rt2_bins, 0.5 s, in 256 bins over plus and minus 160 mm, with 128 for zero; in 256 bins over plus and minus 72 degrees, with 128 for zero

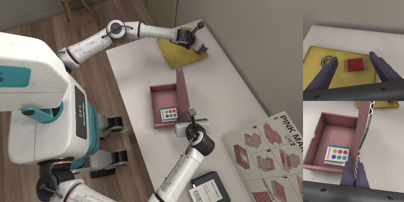R 568 -60 108, 6 61 -79, 99 -10 0, 2. L 786 354 56, 59 32 -74, 48 -88 0, 86. Base. Camera 401 -265 863, 4 38 -93, 98 -20 -4

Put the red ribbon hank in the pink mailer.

0 128 128 128 128 128 128 255 129 127 101 128 128 127 84 128 128 128
